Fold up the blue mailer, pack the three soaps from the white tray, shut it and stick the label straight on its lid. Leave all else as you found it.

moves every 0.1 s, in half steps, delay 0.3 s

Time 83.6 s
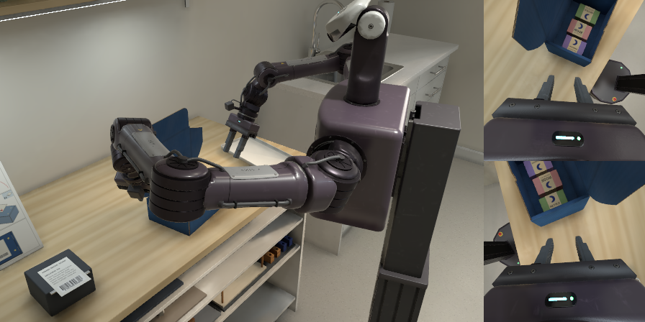C529 R491683591462588470435498576044e591608617 L438671506510588547597501478040e473600409

R502454498e492452501 L502454498e497456507
R504446497e494452501 L504448497e497452507
R502442498e496450501 L504444497e497452507
R502448498e494452499 L502448498e497454507
R502458498e492454500 L500456498e498458509
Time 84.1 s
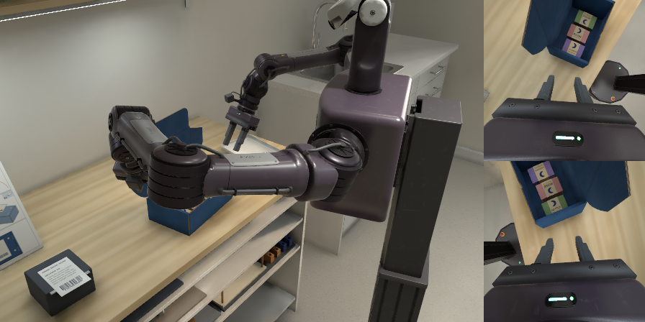C529 R491675591462588470435498576044e591601617 L438663506510588547597501478040e473594409

R502462498e494460501 L502462500e498464509
R500462498e494464501 L502466498e497466507
R502464498e494462501 L502464498e497464507
R502464498e494460501 L502464498e497464507
R502466498e492462501 L504466497e495466507
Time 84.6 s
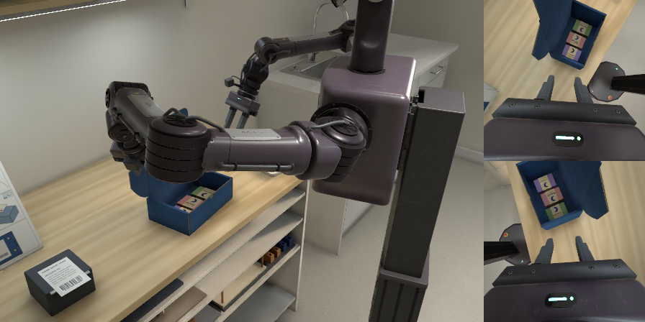C529 R491662591462588470435498576044e591589617 L438650506510588547597501478040e473582409

R502474498e492462501 L504476497e495470507
L502490498
hold
hold
hold
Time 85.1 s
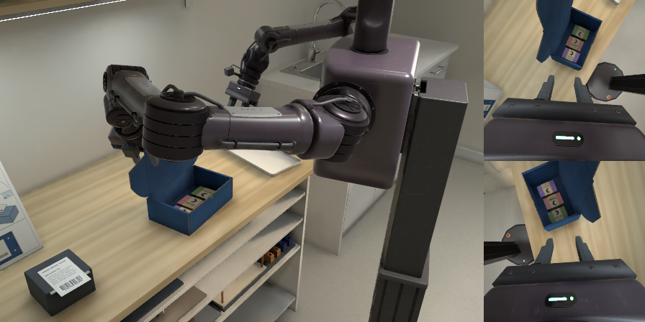C529 R491654591462588470435498576044e591579617 L438642506510588547597501478040e473572409

hold
R471496506512488490496 L485510527485512505500
R437496512523476479500 L466526555469524510500
R417498514526474477500 L453536572466528513500
R419498513526474477500e346444452 L452536570466528513500
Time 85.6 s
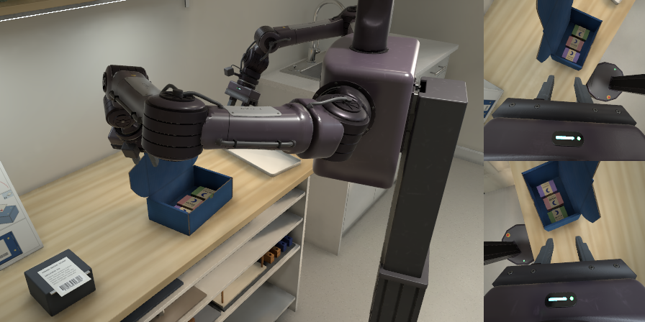C529 R490655591464588471435498576044e591579617 L438643506510588546597501477040e473572409

R432494509525476479500 L465528560468524512500
R444490505525478481500 L473522550472522512500
R463490499518482486500 L484512536480518510500e543520640
R483492497509492494500 L495500517
hold
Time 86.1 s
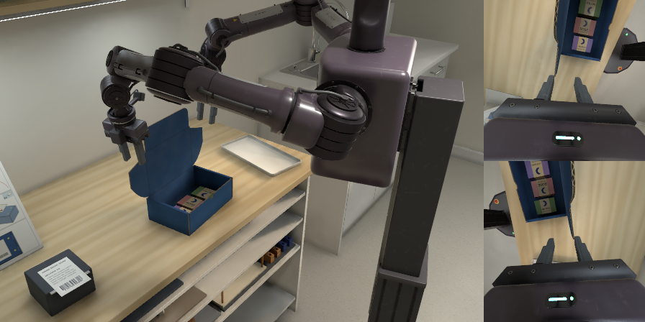C529 R469655596490599487418499557040e553565608 L426653525508599514588499453040e469567453

hold
hold
hold
hold
R502500498 L505500493
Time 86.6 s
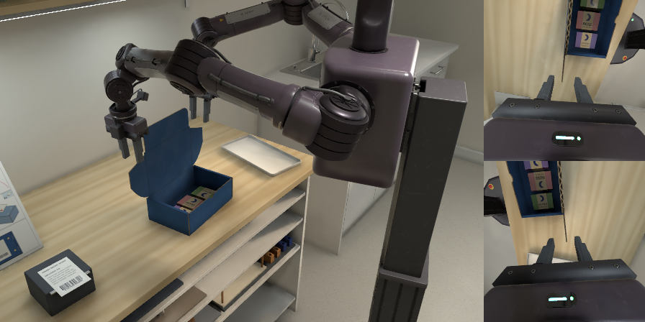C529 R465653596495600493415500552040e542562601 L424653529505600507585499448040e475569470

L504500491
hold
hold
hold
R501524496500500500490 L502524498500502500490
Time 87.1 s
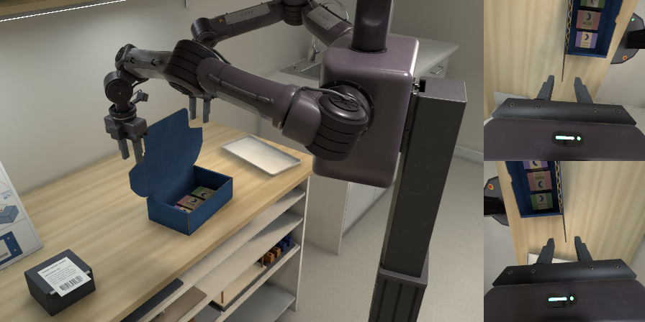C529 R465654596495600493415500552040e542562601 L424654529505600507585499448040e475569469

R501550496500502500500e482540501 L500552498
R501560496500504500500e482548503 L498564498500504500500
R502554498500504500500 L496556501
R504532497 L500532498
L505508495500500502500
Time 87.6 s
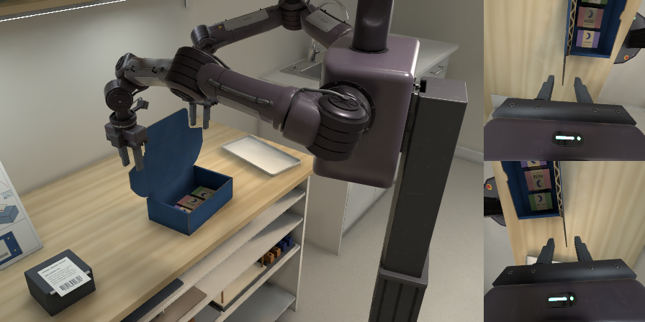C529 R465661596495600492415500553038e541566602 L423661529505600507585499447040e474572471

R505496495 L507496493
R505496495500500500470 L507496493500500500470
hold
hold
hold
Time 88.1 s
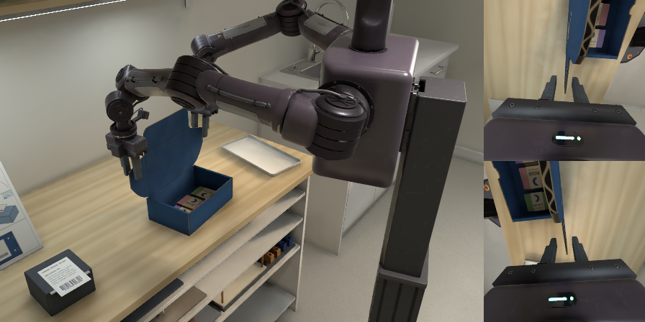C529 R465667596495600492416500554023e540571602 L423667529505600507584500446023e474577473

L503500495
hold
hold
R510500490502526502507 L514502489500472500507
R519500482502554502500 L526502485500444500500
R520500476500564500500 L532502486500436500500
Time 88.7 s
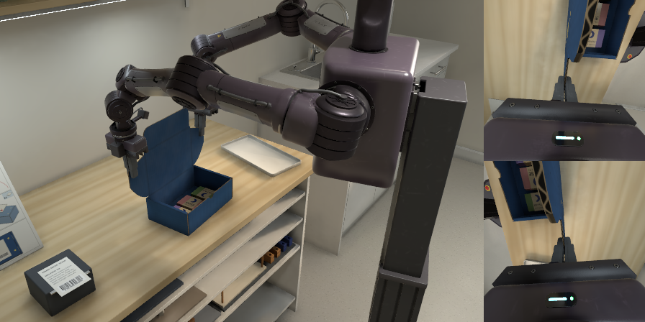C529 R465667596495600492416500554002e540571602 L423667529505600507584499445002e475577473

R517500474500564500500 L533502490502436498500
R515500473500564500500e503510504 L531502494502436498500
R511500471500564498500e496506499 L530502498502436498500e492510479
R507500470500566498500e489508496 L531502502502436498500e498506490
R504500469500566498500e486510492 L529502505502436498500e497510496
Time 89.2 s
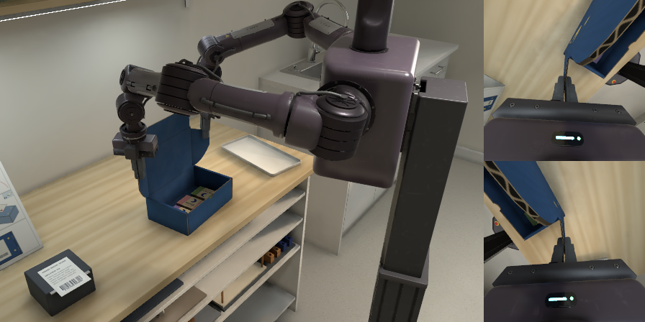C529 R469667591491600496452499588002e545574606 L429667527500600508600501493003e470577462

R502500469500564500500e484512493 L528502507502436500500
R500502467500562502500e482512491 L528502509502436502500e501504504
R500502467501562506500e482512491 L529504511505438503500e500506500
R501506465504562509500e486512492 L529506511509440506500e497512493
R507512464508554521500 L533514504517446515500e491522465
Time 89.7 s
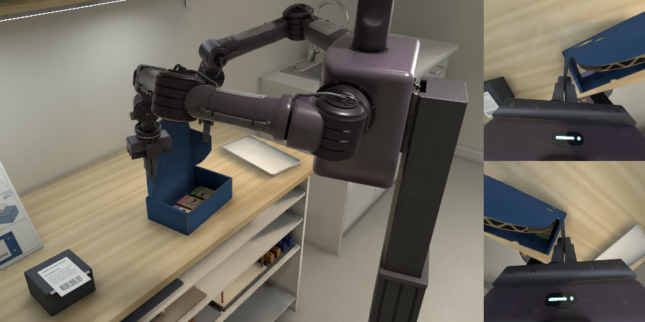C529 R471667584490599502512499599002e545576606 L436667529495600508586501552003e468579457

R516520464514542532500 L536522495523456526500e488534447
R523524471517524535500 L532526488526474530500e489536443
R525526479521508535500 L526528485524492532500
R526530485523500534500 L523530483523500534500
R522532488523498534500e507552505 L521532484521502535500
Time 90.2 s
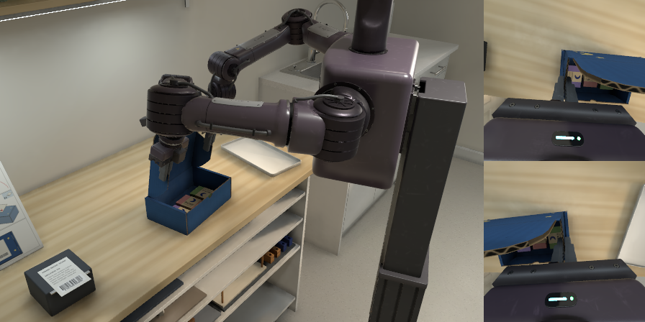C529 R473671575474595517557500582002e544579607 L445670530474595516552500586003e466582450

R520534488523496534500e514570508 L519534484521504535500
R519532490522496530500e515566503 L518532486519504533500
R513518493514498518500e508536500 L512518490512502520500
Re504512501
hold
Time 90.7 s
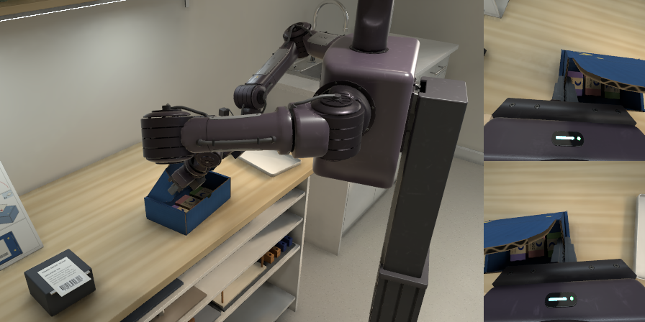C529 R478679572444575536556501583002e547590609 L450679527445575536553499585003e465590437

hold
R502498500500502500490 L502498498500500500516
hold
hold
hold
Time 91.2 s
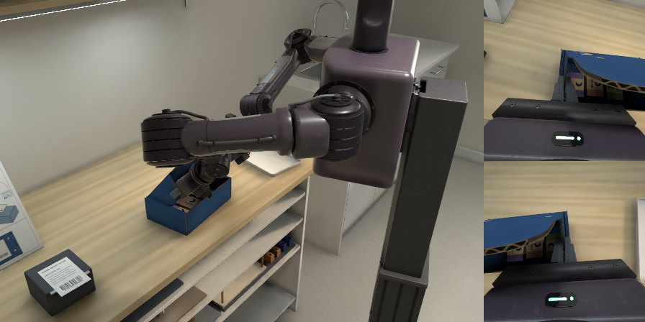C529 R479681571441571538555501584002e549595609 L451681526441571538553499585003e466591436

hold
hold
L504492497
L520462486
L538430474496504499482e499476476
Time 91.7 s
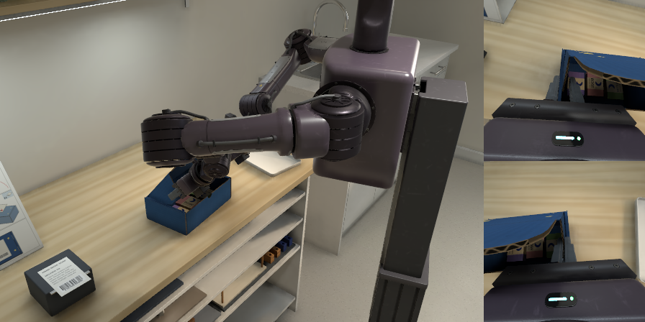C529 R479681571441571539555501583002e549595609 L451681526441571538553499585019e466591436

L547420469480526500500e501452475
L549424470464550503500e502436477
L546428477458560506500e507428482
L544434484456562506500e509430492
L535444501456564504500e509438515
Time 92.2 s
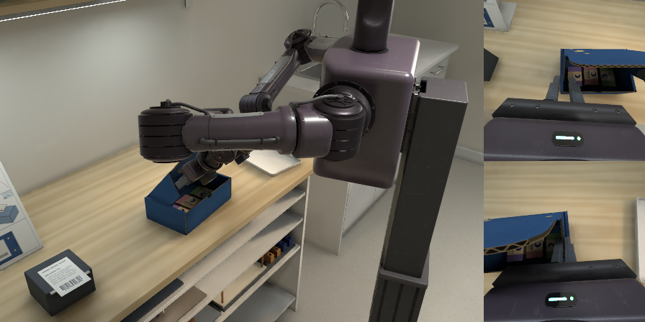C529 R479681571441571539555501583002e549595609 L459667521446575539565507576018e466586431

L526454519454564505500
L520460533454562507500
L518464543456562506500
L510470561458562504500
L503480571460558504500e524466605
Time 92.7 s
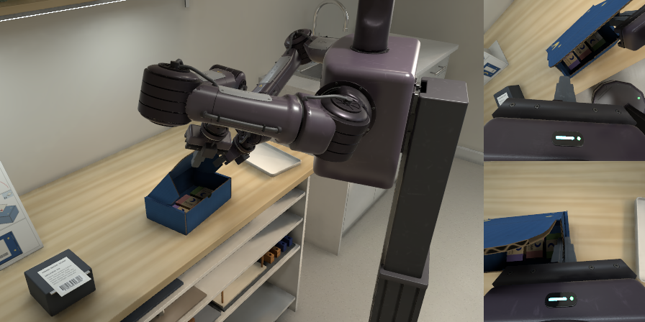C529 R479681571441571539556501583002e549595609 L468651521463587532593532518000e468568432

L497498549476536503500e518484574
L492510520492512501500
L488514502
L490514500
L496508499
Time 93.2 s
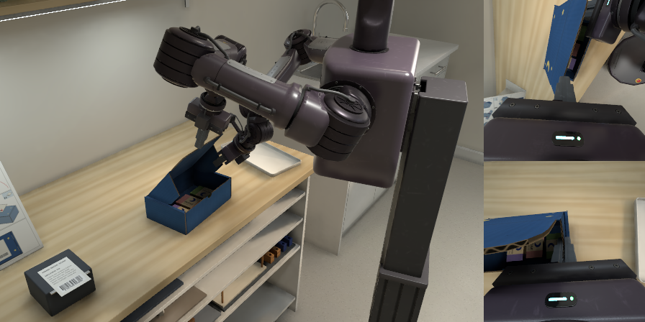C529 R479681572441571539555500583002e548595609 L469647536472594518588533465000e472559454

R501498496500498500516
hold
hold
hold
R502496498 L500502500
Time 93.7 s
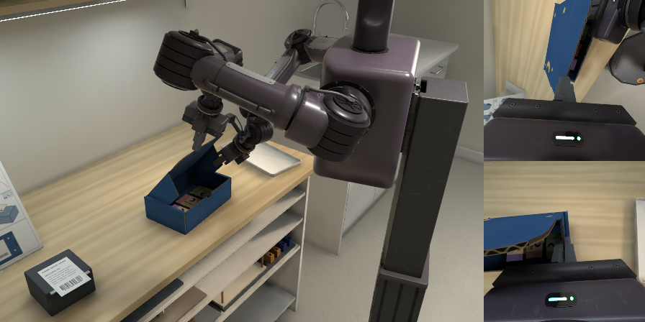C529 R479681572441571539555500583002e548595609 L467649536472594518588533464000e472561456

R507486493
R512476490e511516502
R514472489e515526503
R514472487498500498500e520538500
R513470483e526564497
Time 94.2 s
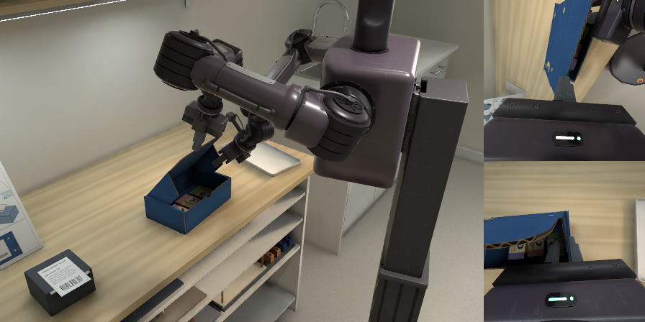C529 R480679571441571538555501584018e549595609 L467649536472594518588533465000e472561456

R517472491500500498540e540584494
R531476523497496496540e586528522
R543478555495490493540
R537482576490484492540 L500500500500500502500
R524492581488484492540 L502500500
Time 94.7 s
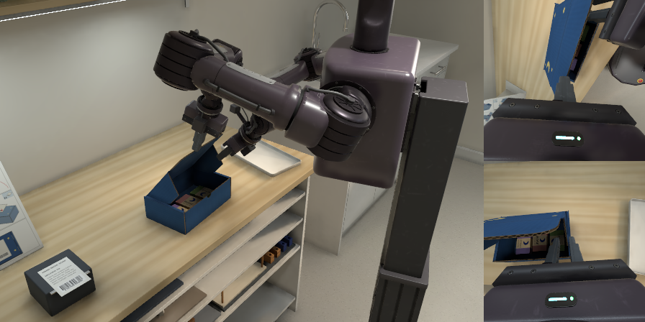C529 R485672568442573536554501584018e556610609 L467649536472594518588533464000e472561456

R508496553493488497526
R501498516
hold
R499498496
hold
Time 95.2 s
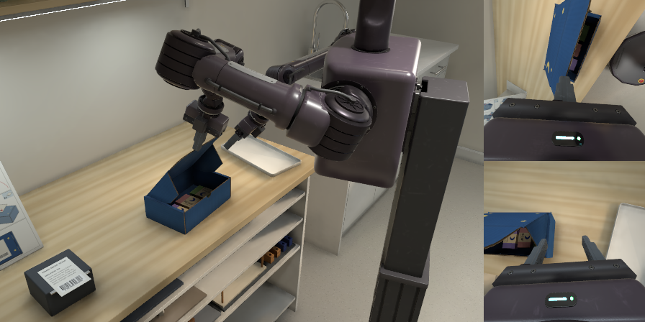C529 R492669586443578525545504589069e589596617 L467649537471594518587534464000e472561456

hold
R467508517480496490500
R429518536459494479500
R416520542452494474500
R417518532456494474500
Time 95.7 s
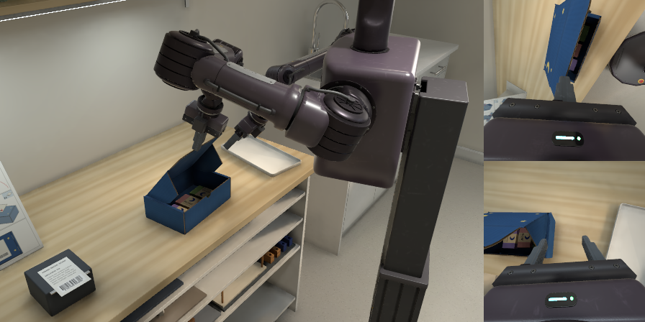C529 R491670586444579523544506590069e590596617 L467649537471594518587533464000e472561455

R413516504465498478500e387516483
R410516476474502481500
R408518467480506481500
R409520462482506481500
R423526450487502484500
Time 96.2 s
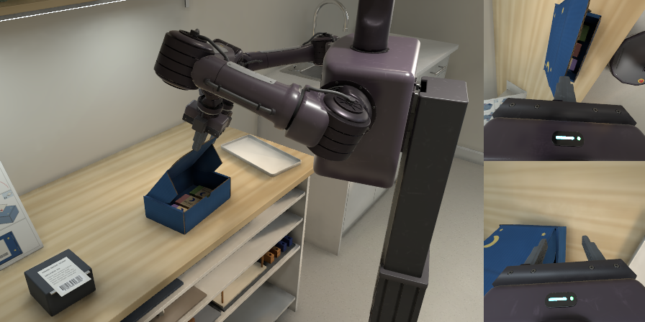C529 R467675593463592487545530584069e569600615 L467649537471594518587533464000e472561455

R436534433491500487500
R445540425494500491500
R449542422497500493500
R460556430497500494500
R474562440497498496500
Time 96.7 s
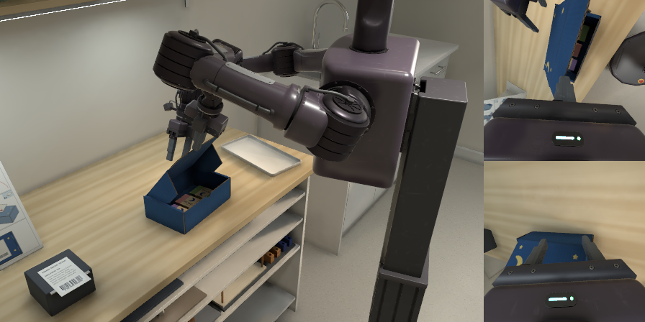C529 R445683579477594474552534579069e536603599 L467649537471594518587533464000e472561455

R497546462
R509518482 L501504496
L507510495503502507500
L513518491509504513500
L514524489509504513500
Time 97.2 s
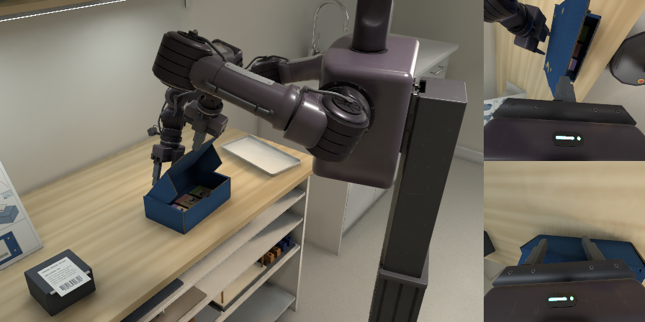C529 R437697564481594472552534578069e521608580 L467649536472594518587533464000e472561456

L512526490506502509500
L510528490505500507500
L511528492505500507500
R506500497 L507530493
L503534495
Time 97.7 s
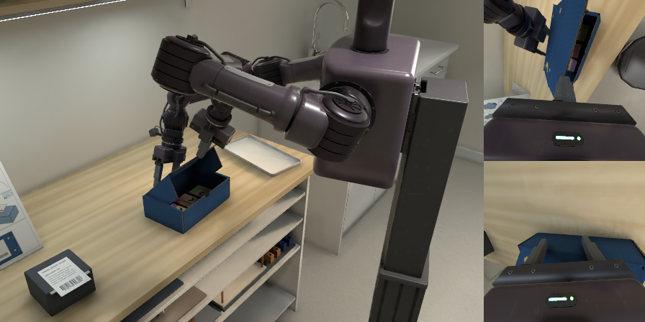C529 R438697564481594472552534578069e522609581 L470654534464590525583543464000e471562454

L502536498
L498538498
L494542501e499520515
L494544501
L494542501500498500500
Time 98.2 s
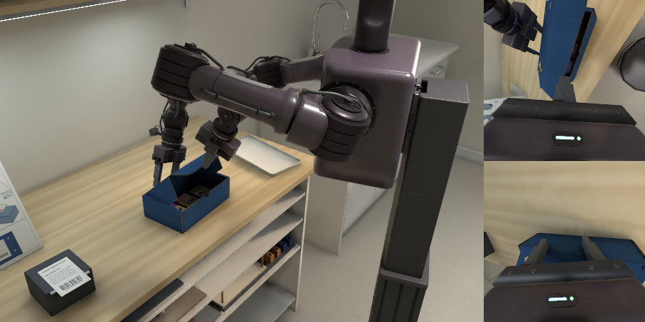C529 R437697564480594472553534578069e522609581 L473661532462589526582546465000e470566455

L494542501
L494542501498500498500
L494542501495500495500
L491542504495498493500
L489540506495498493519
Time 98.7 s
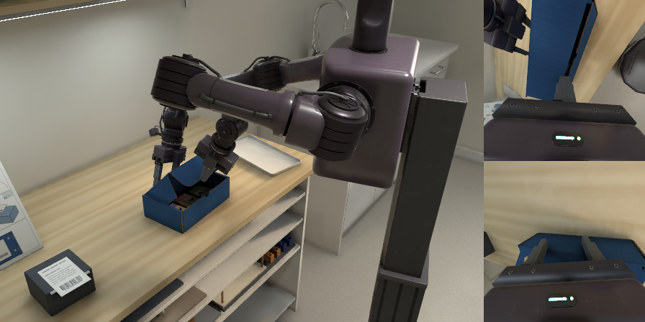C529 R437697564480594472553534578069e522609581 L472673533462589526582545465000e469572458

L491534504497500494500
L494528501497500494500e502512512
L496528501495500495500e504512511
Re492494489 L496526501495500495500
L496528499
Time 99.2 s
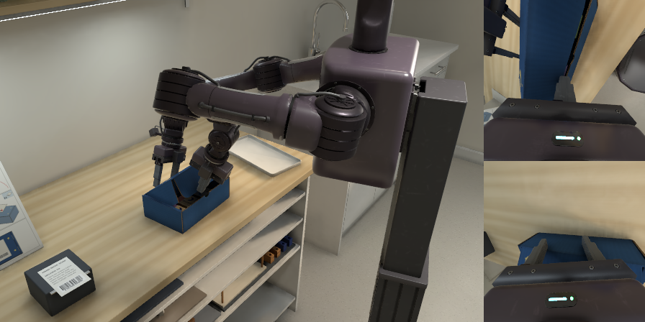C529 R437697564480594472552534578069e522609581 L469683535468592522585538463000e469579460

L497528496497498496500
L499528496497498496500
L500526498497500496500
L500516498
L500504498
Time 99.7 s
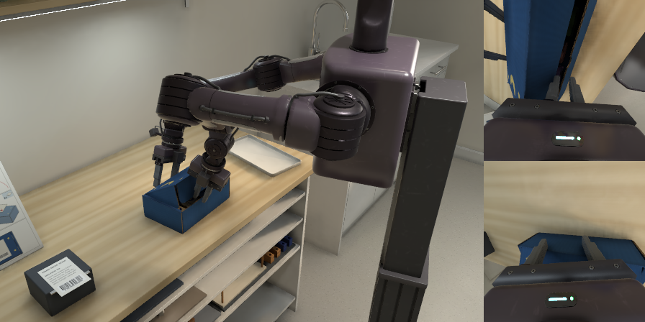C529 R438697564480594472552534578069e522609581 L469691535472594518587533462019e470583463

hold
hold
R505456517498502500460
R509416535496504503460
R528414521495502505460
R551434490493500503500
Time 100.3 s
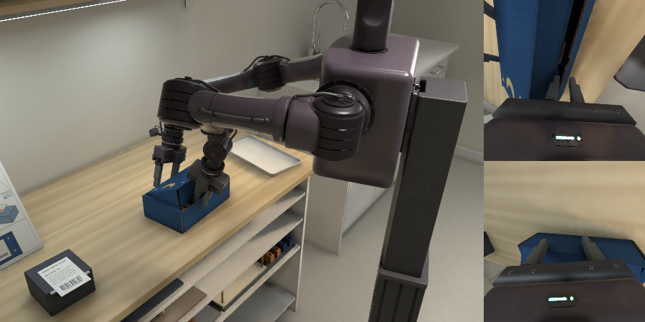C529 R438697564480594472552534578069e522609581 L468694535473595518587532462019e470585464

R563444476493500503460
R566448473493500503460
R570456472496500503468e557496544
R574466472
R570488470
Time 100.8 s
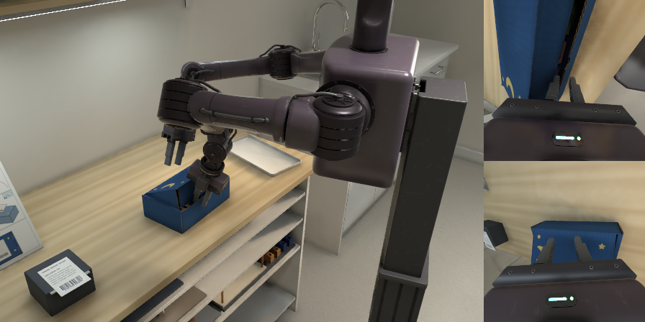C529 R447678566477592468553540575032e536605598 L468694535473595517587532462019e470586464

R559512470
R535530481
R513538491
R501540496
R500536498 L502498498
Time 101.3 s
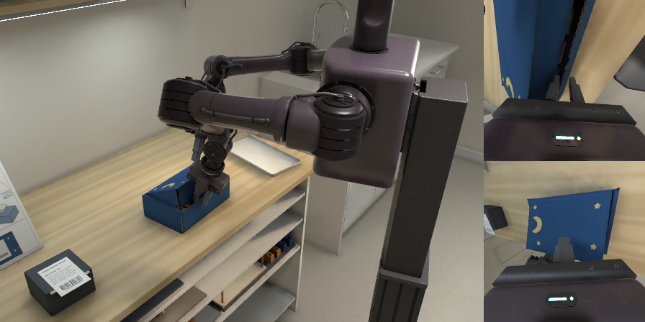C529 R465672559475591466552542575000e551606608 L468694535473595517587532462019e470586464

R500528498 L507476495502502500500
R502516498500500500500 L517452491
R502516498 L527444483500502502500
R504524497 L533452471500502502500
R502528500 L528466444515502503500e485474432
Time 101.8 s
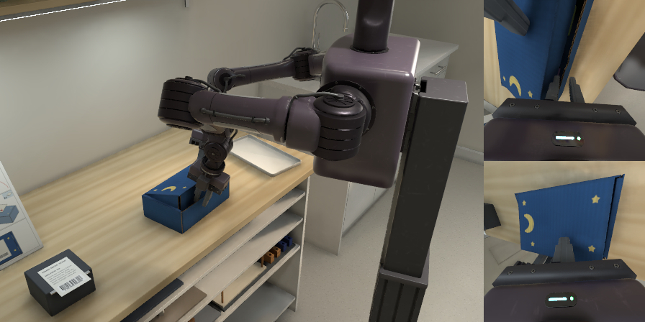C529 R466681558476591466552542574000e552610607 L469692535474595518587531461019e470585463

R502530500 L513474418530504507500e479480378
R500526498 L500478404536506509500e487494337
R499520496 L491480402536504509500e509504315
R499512496 L484484405534504508500e535510310
R502502498 L477484411532504508525e564516311
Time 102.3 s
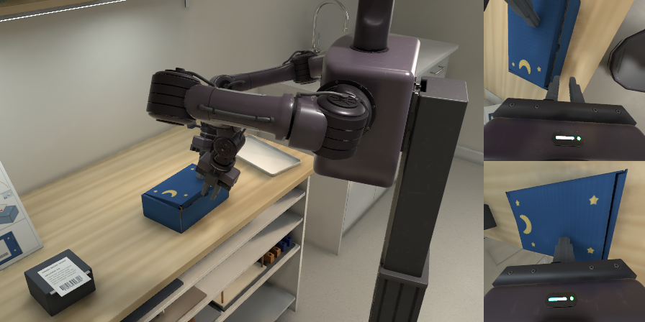C529 R467688559476591465552542574000e552612606 L476681524471591529585539463019e466577446

R507478503 L472486416530504509500e584526331
R514450508e507476513 L467486423530504509500e600538353
R527444523504494501540 L463488426531504510500e616548370
R548462548513484504540 L458490418529504513500e628544394
R563476565521476504540 L453490413529504515500e618532425
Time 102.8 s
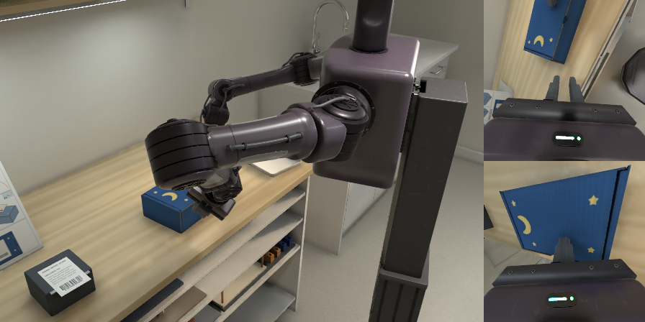C529 R467689558476591466552542574000e553613606 L470677498467575557580555475019e478580396

R567480573523474506540 L449490414530504517500e587516453
R567484575523474506532 L445494415521502523500e550504474
R565484573523472504500 L440498418499500529500e530496486
R552486557519478503500e526482509 L434502423478496533500e513490493
R528492529 L431504428463494531500
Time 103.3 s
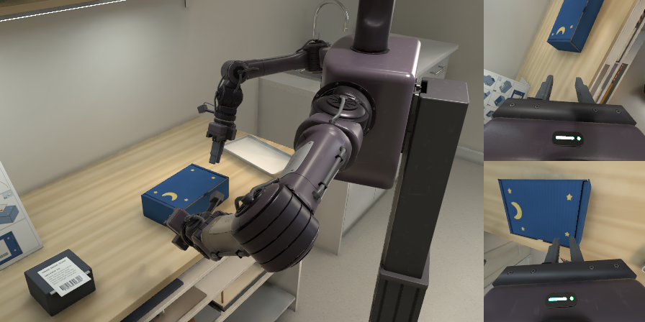C529 R480679571477594475538532587026e565604613 L458674476462552576572569490044e510590369

R507498507502498502500 L423506425459492530500
L416506435472494524500
L416512443483496519500
L415516447491498518500
L414522455497500517500
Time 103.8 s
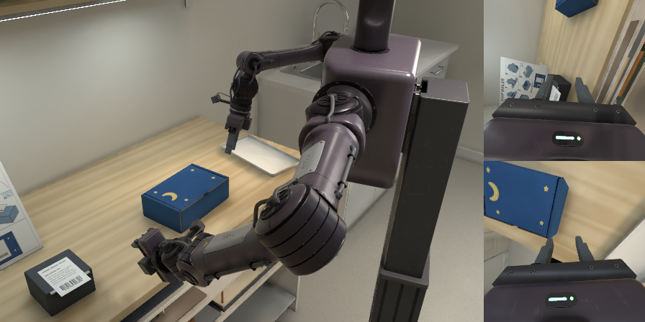C529 R490676584478596484524521595044e575599616 L439675454445552565550583476044e516588367

L414530466502500520500
L431526479504500520500
L468514492
R504498501
hold
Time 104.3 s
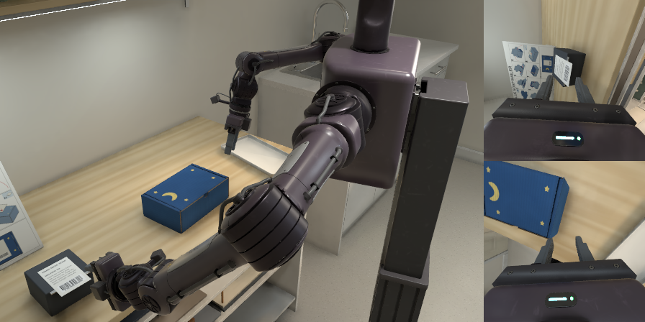C529 R490676583478596485524521595044e575599616 L414681441435546561535589470044e503592373

hold
hold
hold
R500500502 L501498504
R503500504 L501496506
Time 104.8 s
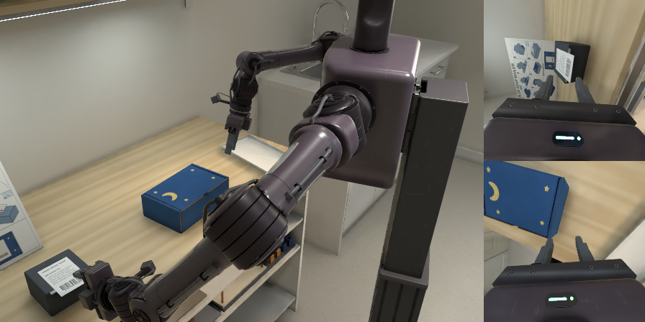C529 R490676583478596485524521595044e575599616 L410683440433543561531590471044e499594376

hold
hold
hold
hold
L487518517500502500500e477518519
